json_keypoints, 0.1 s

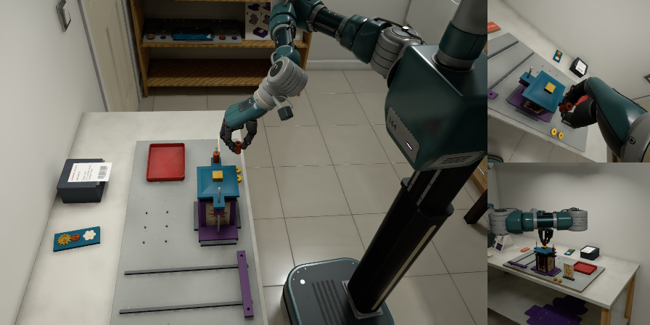R 444 -137 259, 0 1 -100, 100 -10 0, 10, tips 15 34 124, 24 59 126, 6 59 125, -10 43 56, -22 42 51. Base. Camera 609 552 916, -18 -68 -71, -98 20 6
{"arm": {"points": [443.5, -137.8, 378.7, 428.4, -135.5, 258.7, 458.7, -138.5, 258.7], "thumb": [14.9, 33.8, 124.3], "index": [23.8, 59.2, 125.5], "middle": [5.8, 59.2, 125.1], "ring": [-10.0, 43.1, 56.1], "little": [-21.7, 41.6, 51.3]}, "base": [0.0, 0.0, 0.000]}

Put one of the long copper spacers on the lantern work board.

{"arm": {"points": [426.9, -187.3, 353.5, 415.6, -186.0, 233.6, 435.5, -188.2, 233.4], "thumb": [16.6, 42.9, 121.8], "index": [22.7, 53.8, 123.9], "middle": [6.4, 56.5, 123.2], "ring": [-10.1, 43.4, 56.0], "little": [-21.4, 41.6, 51.4]}}
